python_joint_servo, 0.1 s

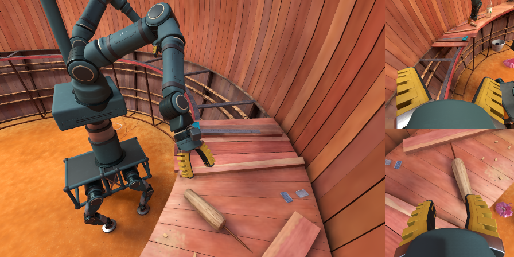R joints 15 55 -78 107 117 27 108, 260 -740 83, 6 -63 -78, -100 -9 0, 54. L joints 10 31 -2 109 59 66 17, 528 101 238, 6 -94 -32, -91 9 -41, 87. Torso joints 151. Camera 58 -1041 479, 42 70 -57, 86 -51 0
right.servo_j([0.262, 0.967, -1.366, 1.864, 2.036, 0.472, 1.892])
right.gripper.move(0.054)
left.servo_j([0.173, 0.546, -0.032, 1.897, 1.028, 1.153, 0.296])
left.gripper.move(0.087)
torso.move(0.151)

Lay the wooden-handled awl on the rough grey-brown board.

right.servo_j([0.407, 0.979, -1.353, 1.752, 2.013, 0.574, 1.834])
right.gripper.move(0.053)
